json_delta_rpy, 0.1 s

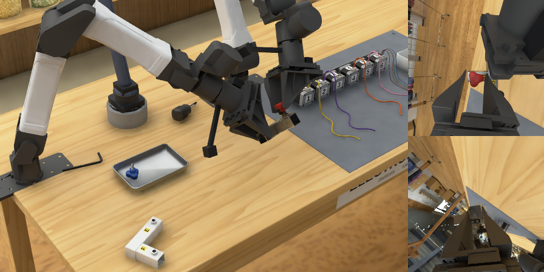R 353 134 96, 41 70 -58, -69 -18 -70, 25. L 347 181 156, 64 -38 -67, -73 -1 -69, 40. Camera 1216 -700 986, -63 49 -60, 60 80 2

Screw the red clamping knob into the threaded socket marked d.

{"right": {"position": {"x": 0.3, "y": -0.2, "z": 0.1}, "rotation": {"roll": 0.0, "pitch": -0.1, "yaw": -0.2}, "grip": 0.19}, "left": {"position": {"x": -0.5, "y": -0.1, "z": -0.5}, "rotation": {"roll": 0.8, "pitch": 0.1, "yaw": -0.9}, "grip": 0.34}}
